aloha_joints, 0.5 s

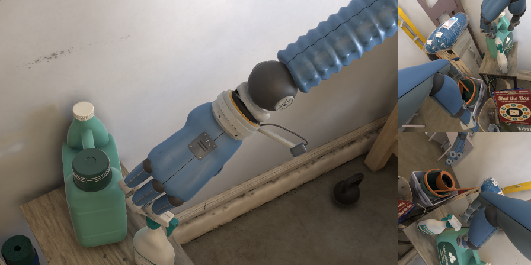R joints 137 -1 25 86 -30 -10 -30, 835 -23 972, 41 -24 -88, 49 87 -1, 55, tips 27 34 198, 37 114 200, 7 115 199, -22 116 194. L joints 157 1 -1 121 -7 1 5, 648 279 945, 0 0 -100, -100 0 0, 154, tips 26 17 196, 37 -167 198, 7 -168 200, -22 -169 194. Torso joints 148. Camera 726 486 1749, 6 -65 -75, -98 -19 8
[2.744, 0.024, -0.019, 2.114, -0.119, 0.023, 0.087, 1.00, 0.026, 0.017, 0.196, 0.037, -0.167, 0.198, 0.007, -0.168, 0.200, -0.022, -0.169, 0.194, 2.384, -0.016, 0.433, 1.495, -0.526, -0.171, -0.527, 0.36, 0.027, 0.034, 0.198, 0.037, 0.114, 0.200, 0.007, 0.115, 0.199, -0.022, 0.116, 0.194, 0.148]

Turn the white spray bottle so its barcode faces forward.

[2.744, 0.026, -0.019, 2.113, -0.119, 0.021, 0.087, 1.00, 0.026, 0.017, 0.196, 0.037, -0.167, 0.198, 0.007, -0.168, 0.200, -0.022, -0.169, 0.194, 2.352, -0.017, 0.470, 1.469, -0.557, -0.162, -0.572, 0.35, 0.027, 0.035, 0.198, 0.037, 0.115, 0.200, 0.007, 0.116, 0.199, -0.022, 0.115, 0.194, 0.148]
